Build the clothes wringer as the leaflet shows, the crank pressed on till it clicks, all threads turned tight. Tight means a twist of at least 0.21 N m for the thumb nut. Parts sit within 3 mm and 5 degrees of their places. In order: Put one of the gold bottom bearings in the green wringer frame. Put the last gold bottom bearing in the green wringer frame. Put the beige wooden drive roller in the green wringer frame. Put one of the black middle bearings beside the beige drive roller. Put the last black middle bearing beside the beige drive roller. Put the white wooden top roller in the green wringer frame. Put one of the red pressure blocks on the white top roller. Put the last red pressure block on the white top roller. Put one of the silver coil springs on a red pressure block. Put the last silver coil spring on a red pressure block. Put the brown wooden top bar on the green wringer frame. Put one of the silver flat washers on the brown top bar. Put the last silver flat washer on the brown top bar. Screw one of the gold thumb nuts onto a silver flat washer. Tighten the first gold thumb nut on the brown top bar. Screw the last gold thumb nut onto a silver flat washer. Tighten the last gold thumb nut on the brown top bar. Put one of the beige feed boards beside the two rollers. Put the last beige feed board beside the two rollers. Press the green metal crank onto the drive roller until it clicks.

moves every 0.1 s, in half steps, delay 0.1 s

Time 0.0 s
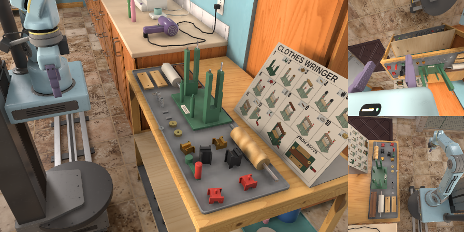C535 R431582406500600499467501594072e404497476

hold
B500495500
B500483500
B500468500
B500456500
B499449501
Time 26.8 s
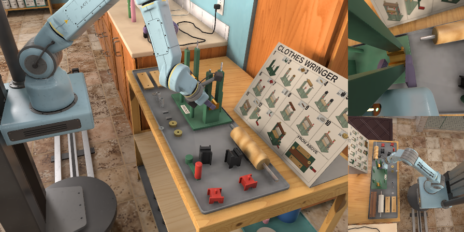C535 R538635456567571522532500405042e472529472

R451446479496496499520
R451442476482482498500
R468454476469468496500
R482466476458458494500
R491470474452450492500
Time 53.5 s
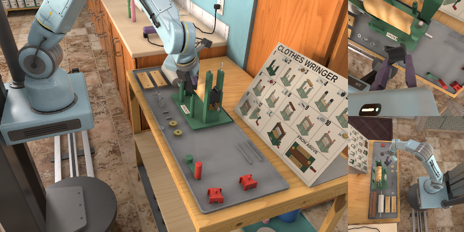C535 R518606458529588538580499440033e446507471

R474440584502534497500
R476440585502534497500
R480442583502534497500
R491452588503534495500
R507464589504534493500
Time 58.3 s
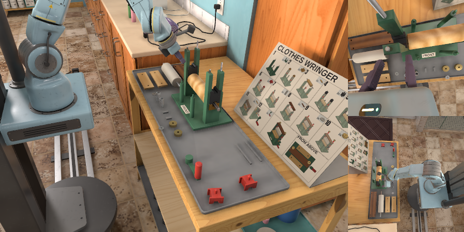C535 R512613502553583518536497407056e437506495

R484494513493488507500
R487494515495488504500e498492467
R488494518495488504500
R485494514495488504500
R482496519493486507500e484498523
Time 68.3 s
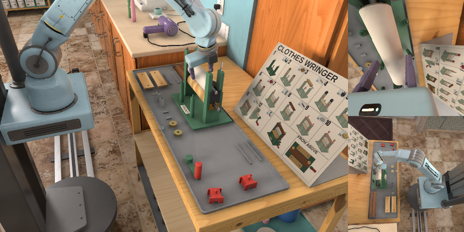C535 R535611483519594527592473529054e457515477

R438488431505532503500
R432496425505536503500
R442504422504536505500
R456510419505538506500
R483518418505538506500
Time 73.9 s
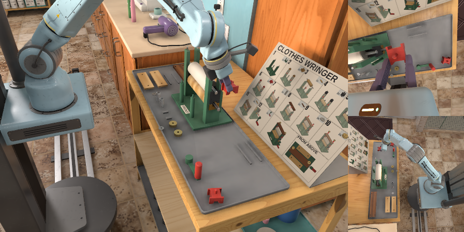C535 R543599431541590513532499405033e463519469

R479452585502498501500
R479476585
R481502571
R486514553
R494512527
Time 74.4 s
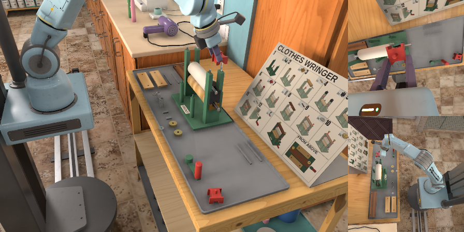C535 R537588452541590513532500405033e450511481

R499504509
hold
hold
hold
R498510499498500499500
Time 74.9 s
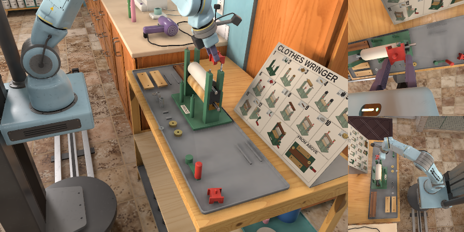C535 R536590456541590514532500405033e449510483

R498520499498502499500
R500532500
R500540500
R498538499
R498532499
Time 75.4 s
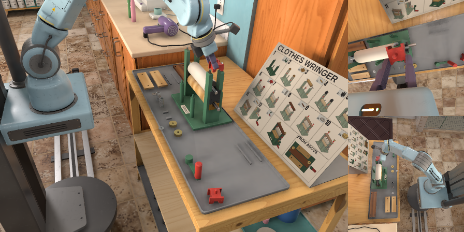C535 R536597456541590513531499405033e452512483

R500540500
R500552500
R500556500
R498550499
R500536500
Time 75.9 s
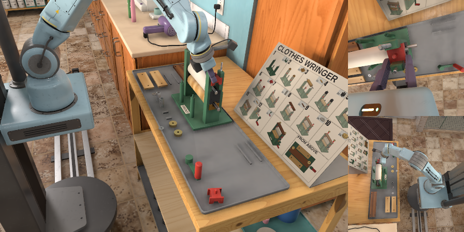C535 R536610456541590513532499405033e457516482

R500518500
R500506500
hold
R500500500
hold
R500500500500500500510
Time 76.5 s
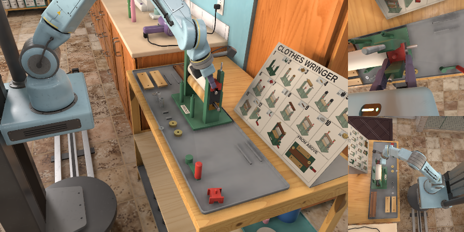C535 R536614456541590513532499405033e459518481

R500500500500500500509
hold
hold
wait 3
R499498497
R496488495
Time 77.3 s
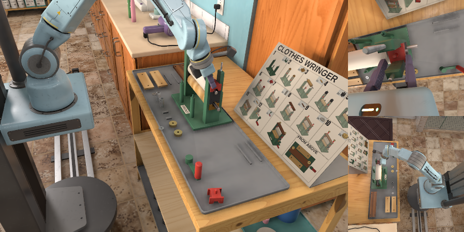C535 R536614456541590513532499405042e459518481

R482458488498498499500
R469432481496492499505
R471440464488476497500
R484468446479458495500
R494496433471444493500
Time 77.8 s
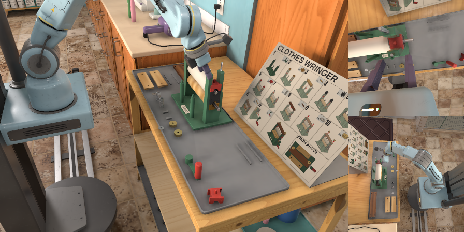C535 R531602451541590512540494408047e452511479

R498514431468436490500
R498532431467432492500
R498542436467432492500
R499544437467432492500
R499544437466432494500
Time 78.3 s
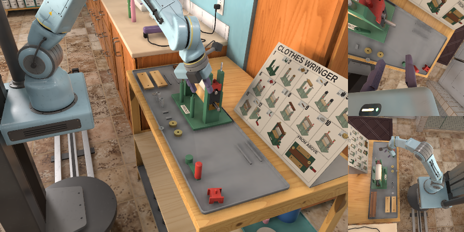C535 R530607433542590509581468451047e454512464

R499544437466432494500
R497544437467432492500
R498544436466434494500
R498544436466434494500
R499542437467432495500
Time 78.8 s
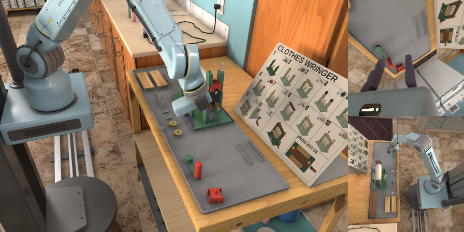C535 R530620415542591506588458521047e458519445

R498542436467432495500
R499544437466432494500
R499544437465434495500
R498544436466434496500
R498542438466434496500
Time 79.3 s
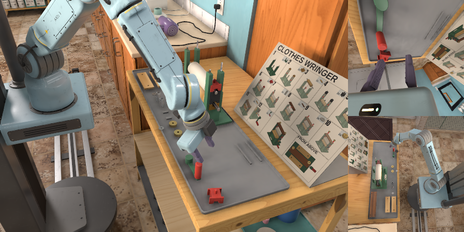C535 R529632397542591504553472580047e458528425

R499542437466434496500
R499538444469440496500
R499530458478456497500
R499518473487472498500
R501508488493486500500
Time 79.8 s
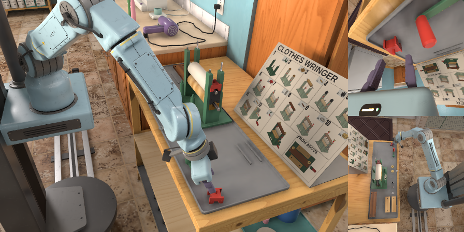C535 R529642382542591502500498600047e456539410

hold
hold
hold
R500516500
R501530498
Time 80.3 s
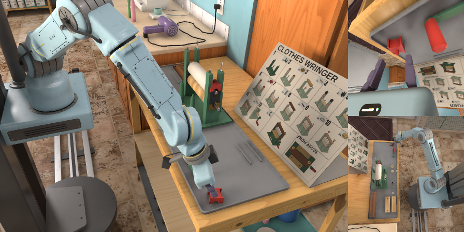C535 R529644381542591502494501600047e456541408

R501536496
R499530497
R498524499
R501514498500502500478
R501506498
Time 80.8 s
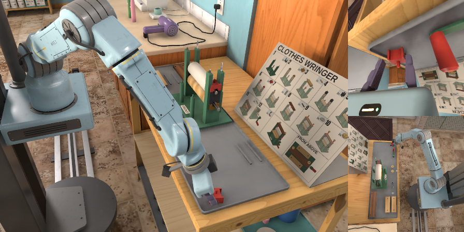C535 R529651380542591502494501600047e457546405

R501502498
hold
hold
hold
hold
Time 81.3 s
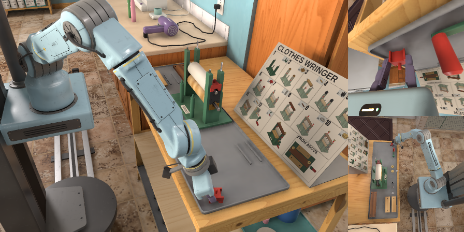C535 R529652380542591501495501600033e457547405

R498482499
R498462503
R499440523498498499500
R497428547500496500500
R494420566500494500500
